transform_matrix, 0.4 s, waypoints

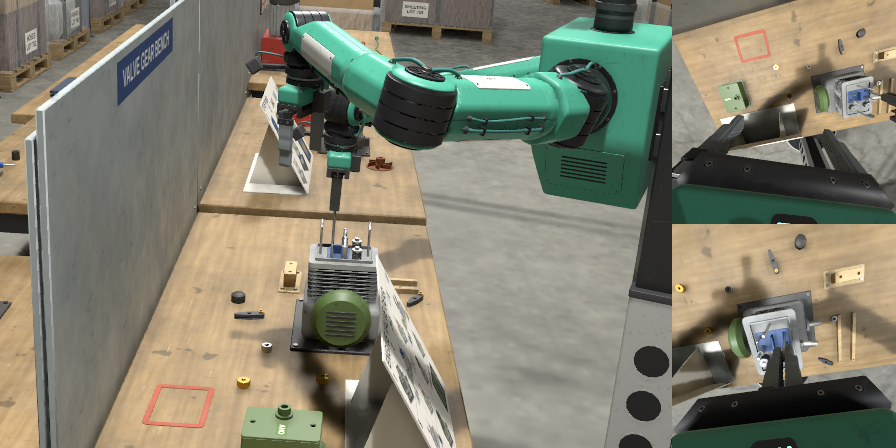R 554 89 273, 3 1 -100, 39 -92 0, 4. L 500 385 464, 1 -1 -100, 0 -100 1, 110. Base. Camera -214 1908 933, 36 -87 -34, -91 -41 6
right matrix: 0.919 0.393 0.027 0.554 0.393 -0.920 0.014 0.089 0.031 -0.002 -1.000 0.273; gripper: 0.004
left matrix: 1.000 0.000 0.009 0.500 0.000 -1.000 -0.006 0.385 0.009 0.006 -1.000 0.464; gripper: 0.110
base: 0.000 0.000 0.000

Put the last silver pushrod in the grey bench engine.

right matrix: 0.919 0.393 0.027 0.554 0.393 -0.920 0.013 0.089 0.030 -0.001 -1.000 0.229; gripper: 0.000
left matrix: 1.000 0.000 0.008 0.500 0.000 -1.000 -0.004 0.385 0.008 0.004 -1.000 0.464
